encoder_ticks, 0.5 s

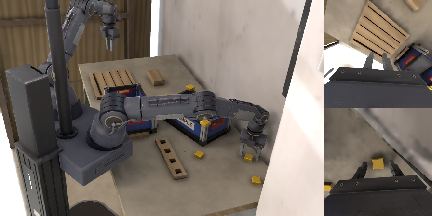R joints 43 70 24 37 -42 67 -39, 564 -550 4, 0 1 -100, 29 -96 0, 65. L joints -5 43 -39 64 8 71 -27, 561 398 223, 0 0 -100, -1 -100 0, 26. Torso joints 580. Base. Camera -705 -1095 1086, 64 55 -54, 67 -74 4
2534,2840,2326,2474,1568,2814,1605,65,1995,2543,1599,2774,2142,2857,1744,26,580,0,0,2048

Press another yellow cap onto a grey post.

2530,2857,2319,2460,1564,2809,1605,25,1995,2543,1599,2774,2142,2857,1744,26,580,0,0,2048
